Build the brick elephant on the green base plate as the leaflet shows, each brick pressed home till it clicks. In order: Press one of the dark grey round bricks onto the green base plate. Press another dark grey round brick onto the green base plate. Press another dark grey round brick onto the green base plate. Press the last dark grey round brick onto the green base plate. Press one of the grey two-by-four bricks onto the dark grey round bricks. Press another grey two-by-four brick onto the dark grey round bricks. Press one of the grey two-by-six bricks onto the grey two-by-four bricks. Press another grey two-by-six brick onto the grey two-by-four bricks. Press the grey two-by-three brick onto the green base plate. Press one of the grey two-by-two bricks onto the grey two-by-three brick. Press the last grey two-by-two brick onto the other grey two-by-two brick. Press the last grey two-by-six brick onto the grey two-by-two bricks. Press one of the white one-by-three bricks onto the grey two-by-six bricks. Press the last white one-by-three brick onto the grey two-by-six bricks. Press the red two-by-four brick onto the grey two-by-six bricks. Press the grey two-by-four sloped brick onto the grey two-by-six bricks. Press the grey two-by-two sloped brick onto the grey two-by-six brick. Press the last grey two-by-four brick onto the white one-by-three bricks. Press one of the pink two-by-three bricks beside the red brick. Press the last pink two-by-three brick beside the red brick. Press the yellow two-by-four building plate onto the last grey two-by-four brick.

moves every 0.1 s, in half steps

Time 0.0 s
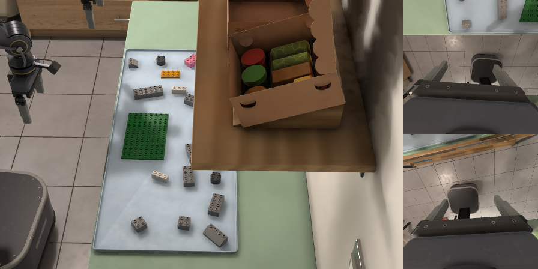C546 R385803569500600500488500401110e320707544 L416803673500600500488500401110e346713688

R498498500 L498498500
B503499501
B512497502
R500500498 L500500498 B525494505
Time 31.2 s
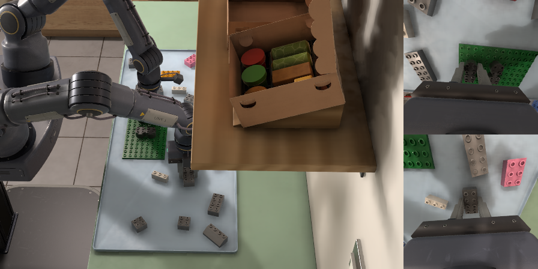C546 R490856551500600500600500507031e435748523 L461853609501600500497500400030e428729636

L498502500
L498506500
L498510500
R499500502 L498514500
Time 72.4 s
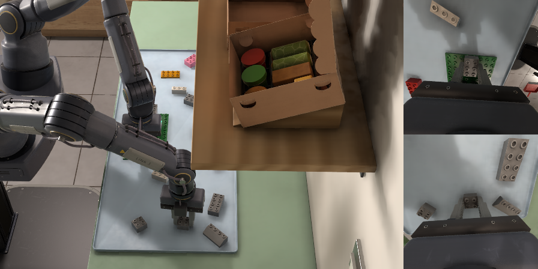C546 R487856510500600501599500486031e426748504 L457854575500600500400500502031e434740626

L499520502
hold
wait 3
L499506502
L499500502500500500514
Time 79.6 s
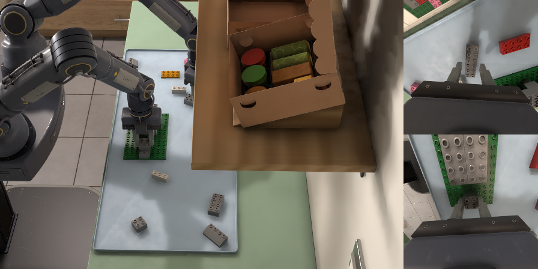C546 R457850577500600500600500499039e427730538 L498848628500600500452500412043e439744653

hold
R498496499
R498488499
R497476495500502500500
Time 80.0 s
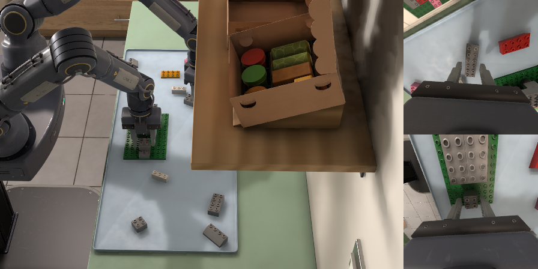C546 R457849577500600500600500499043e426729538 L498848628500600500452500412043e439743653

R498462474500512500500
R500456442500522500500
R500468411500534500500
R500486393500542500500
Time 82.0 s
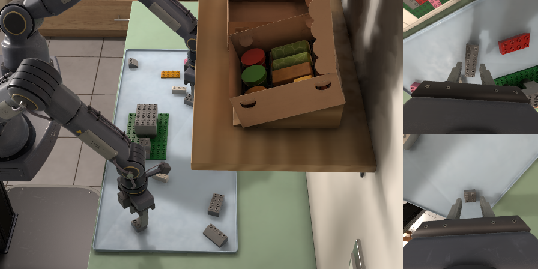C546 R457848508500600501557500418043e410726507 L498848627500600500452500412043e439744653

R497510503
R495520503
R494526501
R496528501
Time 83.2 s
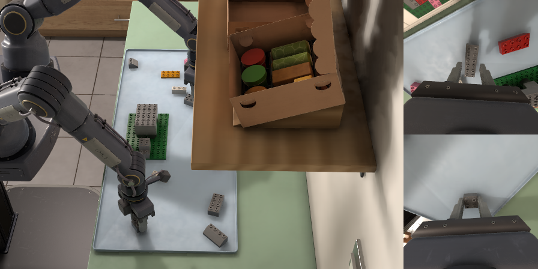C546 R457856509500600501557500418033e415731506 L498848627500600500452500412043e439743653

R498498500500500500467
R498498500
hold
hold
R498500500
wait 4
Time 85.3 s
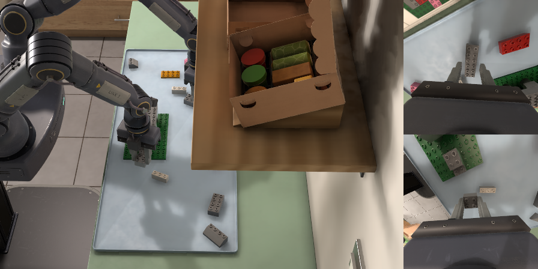C546 R457841557500600500596500471031e416722525 L498848628500600500452500412043e439743653

R499492612502456500500
R499496603502460500500
R499502577500470500500
R497504546500482500500
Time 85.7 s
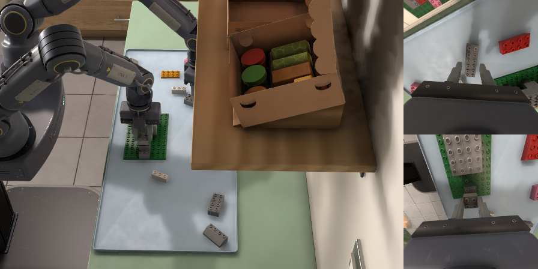C546 R457841575500600500600500496031e421724534 L498848628500600500452500412043e439743653

R499504521502492500500
hold
hold
hold
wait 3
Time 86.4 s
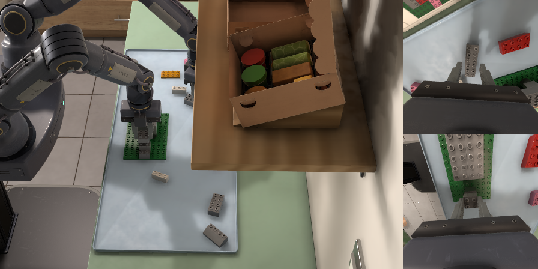C546 R457842577500600501600500498031e422725536 L498848628500600500452500412043e439743653

R498506500498500500500 L496510499
R498510500 L496522499
R498510500 L496530501
R498506500 L498528500
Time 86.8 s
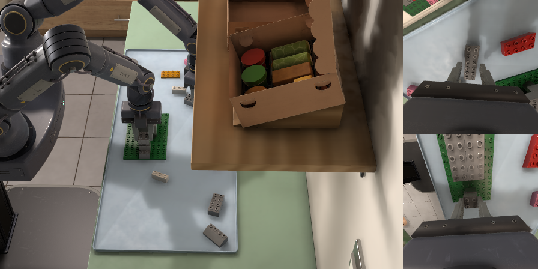C546 R457843577499600500600501498031e423726537 L498853628500600500452500412043e440745652

R496504501 L498524499
R498504500 L498518500500500500460
R498506499 L498508500500500500460
R498510499 L498502500500500500460
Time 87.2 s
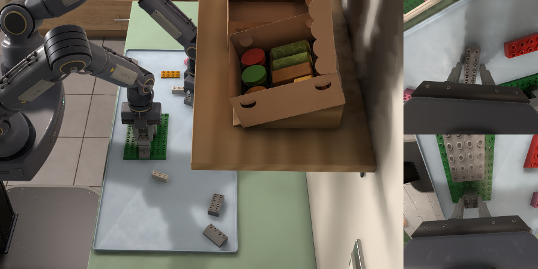C546 R457844577500600501600500498031e424727537 L498856628500600500452500412043e441748652

R498514499 L500500498
R498518499 L498500499500500500463
L498502499
hold
R498514499
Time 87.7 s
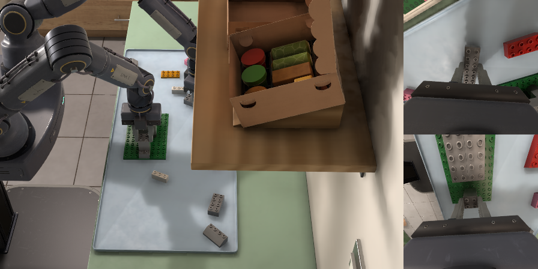C546 R457845577500600500600500498031e424727537 L498856628500600500452500412031e441748652

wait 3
R498506499
R498500499500500500514
R498498499500500500512
hold
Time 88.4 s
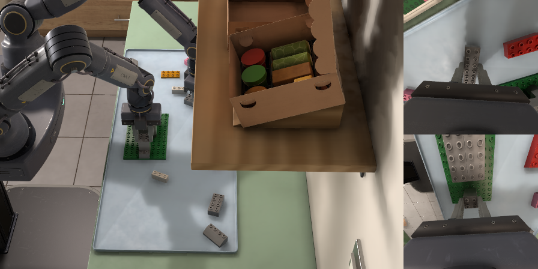C546 R457845577500600501600500498031e424727537 L498856627500600499452499412031e441748652

hold
hold
hold
R498498500 L498500500
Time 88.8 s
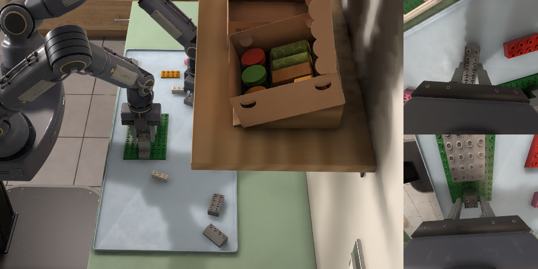C546 R457845577500600501600500498043e424727537 L498856627500600500452500412031e441748652

R498488500 L498490500
R500476498 L495478497502502500500
R507464478500504500500 L481456482500512500500
R515462453500510500500 L464442466500524500500
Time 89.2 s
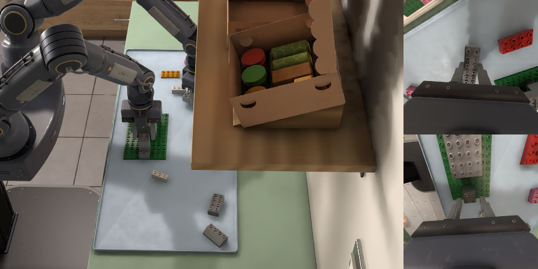C546 R458840574500600500600500497043e422725535 L496850626500600500447500415031e440745652

R526480425500516498500 L449438447500538500500
R532504407500520498517 L436448436500546500500
R535522402498520500500 L431458431500552500500
R533526411500518500500 L431464431500552500500
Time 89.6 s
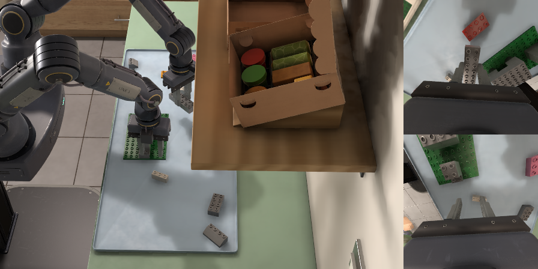C546 R465841556500600500599500483043e420725526 L483840612500600500422500437031e433734650

R524526432500514500500 L428464427500554500500
R512520460500508498500 L428468427500552502500
R504512484 L426472426500554502500
L426478426500556500500
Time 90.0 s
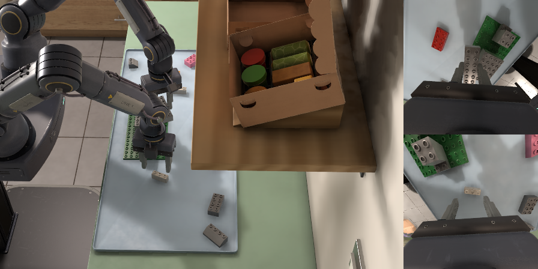C546 R468845549500600500598500478060e421728522 L469834598500600500405500470031e429728645

L428490429498554500500
L431500433498550500500
L453512454500534500500
L473518476500518500500
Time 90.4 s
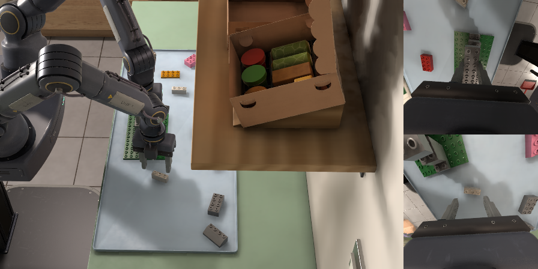C546 R468845549501600500598499479060e421728522 L458835586500600500400500500031e427727640

L490514492
hold
L498500500500500500500
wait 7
L499498502
hold
hold
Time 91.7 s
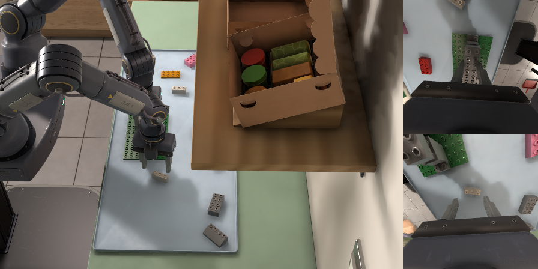C546 R468845549501600500598499479060e421728522 L457836585500600500400500501031e428728638

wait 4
L498506500
L498512500500502500500
L498512500
L500506500
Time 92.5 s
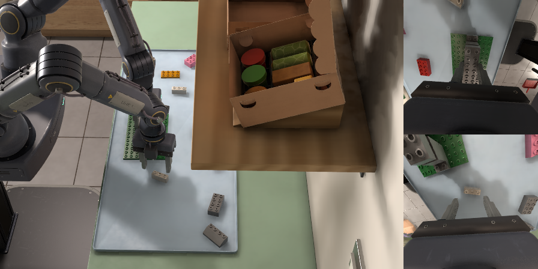C546 R468845549501600500598499479060e421728522 L457838585499600500400499502031e429729638

hold
L498502500
L498506500
L498512500
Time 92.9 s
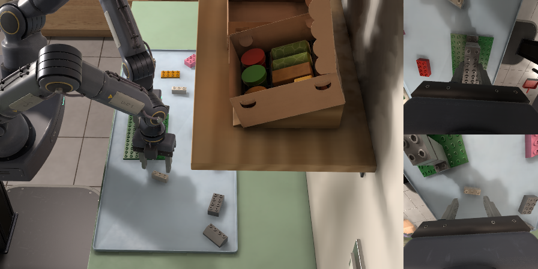C546 R468845549501600500598499479060e421728522 L457839585500600500400500502031e429729637

L498516500
L498522500
hold
L498518500
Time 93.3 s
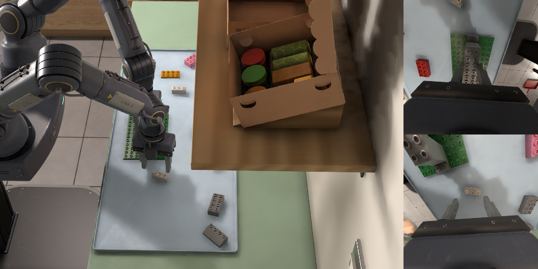C546 R467845549501600500598499479060e421728522 L457840585500600500400500502031e429730637

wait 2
L498508500
L499500502500500500515
L499500502500500500512
hold
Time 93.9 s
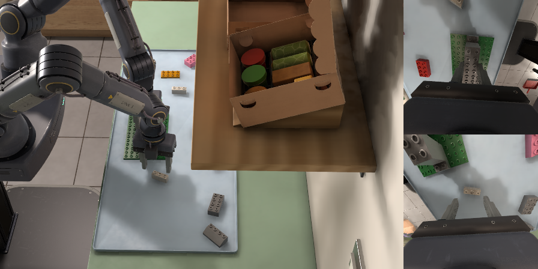C546 R468845549501600500598500478060e421728522 L457840585500600500400500502031e429730637

L496498501
hold
hold
R498498500500502500500 L498498500
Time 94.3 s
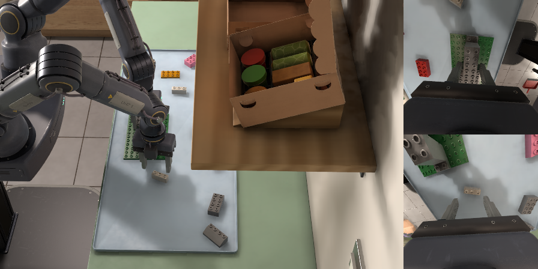C546 R468845549501600500598499479060e421728522 L457840585500600500400500502043e429730637

R500500502500506500500 L498488500
R502504501500512500500 L501476504
R505510503500522500500 L508466523
R505516503500528500500 L519466549
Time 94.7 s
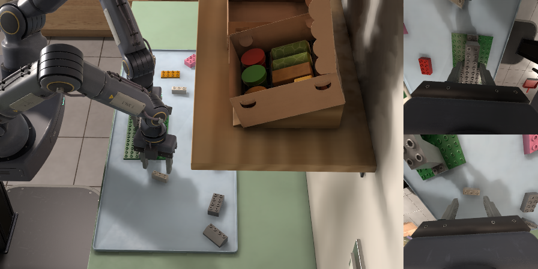C546 R468846549500600500595500470060e422729523 L458836586500600500400500502043e428728639

R503514505500524500500 L529480575500502500500
R503508503500516500500 L538500592500502500517e505506567
L542516599500502500500e508514566
L541522597500502500500
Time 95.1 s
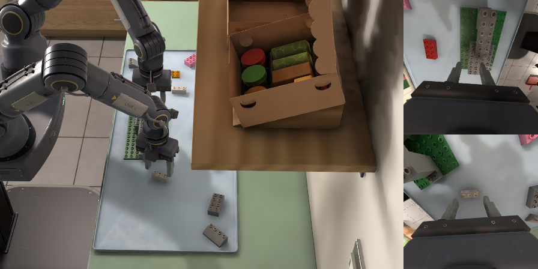C546 R469848549500600500591500459060e424730525 L464834601500600500400500503043e427727652

R498500500 L541522595
L539524597500502500500
L539526597
L541530595500502498500
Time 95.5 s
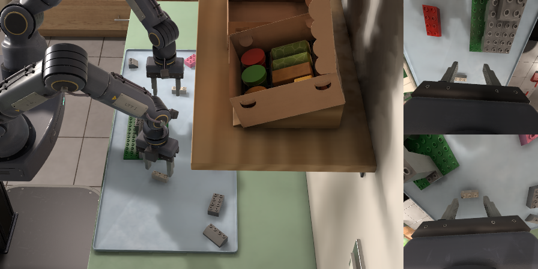C546 R469848549500600500591500459060e424730525 L474840623499600500400499505060e428731663

L540532591501502498500
L536532584
L524526562500502500500
L513520536
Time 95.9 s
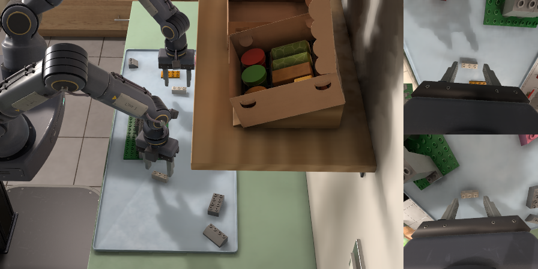C546 R469848549500600500591500459060e424730525 L481847640500600500400500506060e430736671

L506510515
hold
hold
hold
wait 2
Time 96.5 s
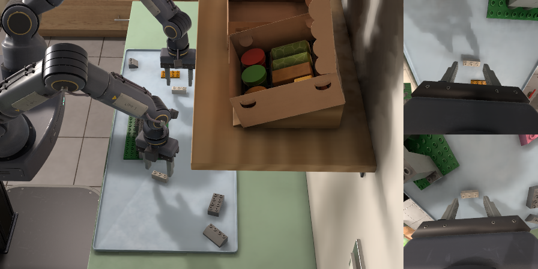C546 R469848549500600500591500459060e424730525 L482848642500600500400500506060e431738672

L498498499
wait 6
R496510501
R494522501
R494530501 L498500499
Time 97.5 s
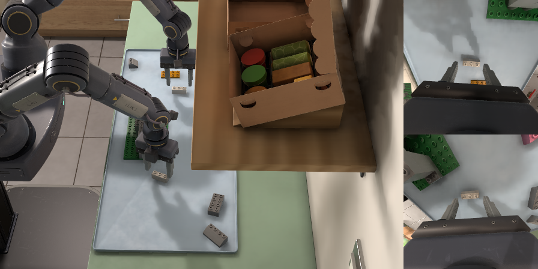C546 R469850550500600500591500459060e425731525 L482848642500600500400500506060e431738672

R498528499
R498524499
R498520499 L498498500
hold
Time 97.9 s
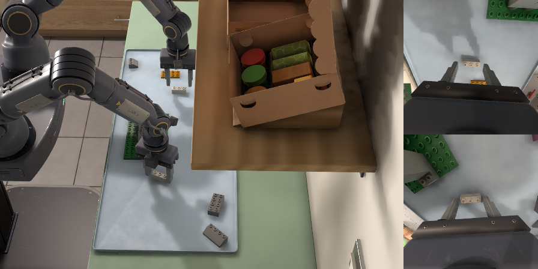C546 R469856550500600500591500459060e428734526 L482848642500600500400500506060e431738672

hold
hold
R498498500500500500460
R498500500500500500460
R498500500500500500460
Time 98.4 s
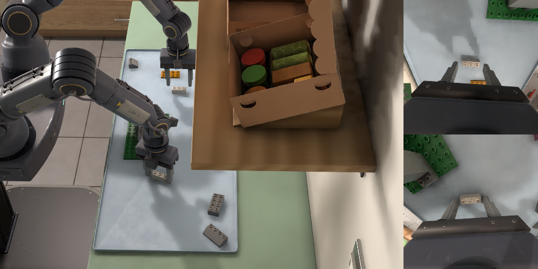C546 R469856550500600500591500459054e428734526 L482848642500600500400500506060e431738672

hold
R498498500500500500460
R498498500500500500490
R500498500500500500490
R500500500500500500490
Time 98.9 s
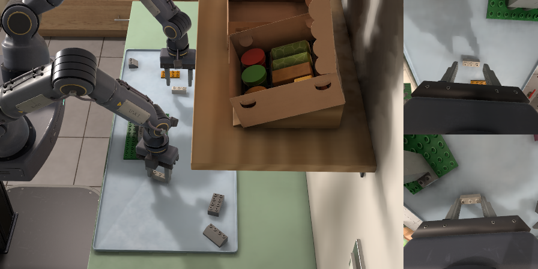C546 R469856550500600500591500459047e428734526 L482848642500600500400500506060e431738672

hold
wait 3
R498488499
R496472501500502500500
R494440508500506500500
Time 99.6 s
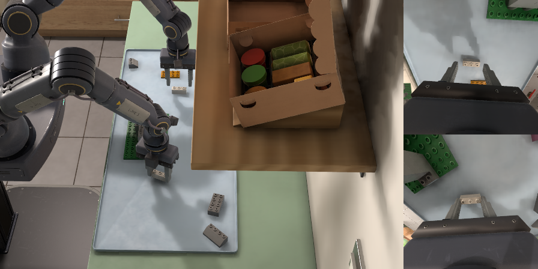C546 R469854550500600500591500458047e427733526 L482848642500600500400500506060e431738672

R488412519500514500500
R481406540500530500500
R472416559500546500500
R466438570500556500500
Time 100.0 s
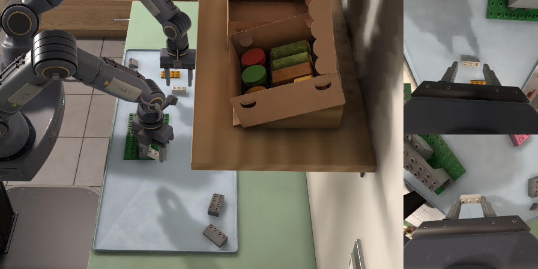C546 R465837557501600500581500441047e417722529 L482848642500600500400500506060e431738672

R465454575500560500500
R465470575500560502500
R463478575500560500500
R463488575500560500500
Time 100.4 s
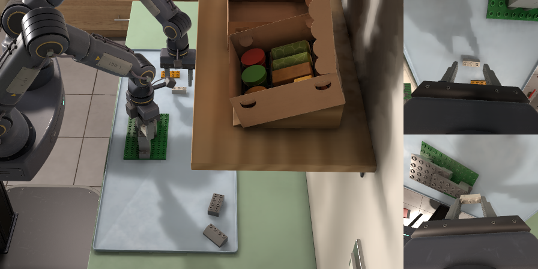C546 R458830572500600500549500413047e412716540 L482848642500600500400500506060e431738672

R465494573502560500500
R466502570502558500500
R467510566500554500500e497500554
R474516552500542500500
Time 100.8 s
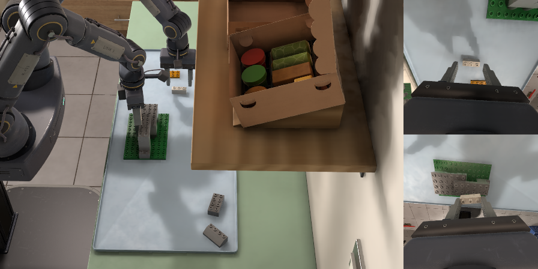C546 R452830587501600500510500401047e410714552 L482848642500600500400500506060e431738672

R485518531502526500500
R492512510
R497504503
R498500500500500500500
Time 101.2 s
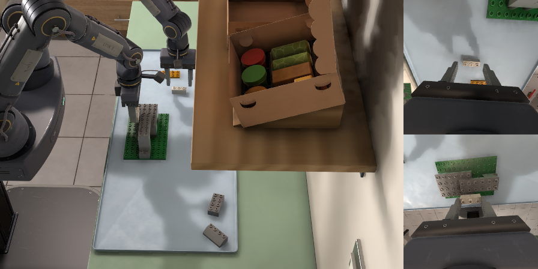C546 R450833591501600500499500400047e410715556 L482848642500600500400500506060e431738672

hold
hold
hold
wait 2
R498504499 L498510499
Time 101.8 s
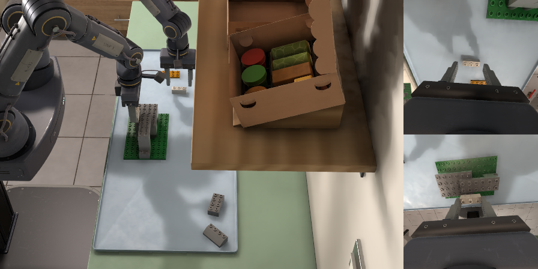C546 R450833591500600500499500400047e410715556 L482848642500600500400500506060e431738672

R496512499 L495522497
R496520499 L495530497
R500522500 L498528499
R502520500 L498524499
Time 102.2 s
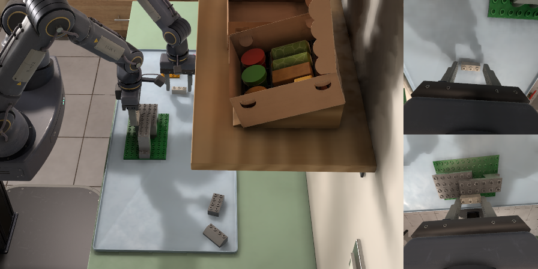C546 R450837591500600500499500400047e412717558 L481854642500600500400500506060e433740671

R501516498 L498518499502500500460
R500510498 L498508499502500500460
L500500498500500500460
R498502499 L498498500
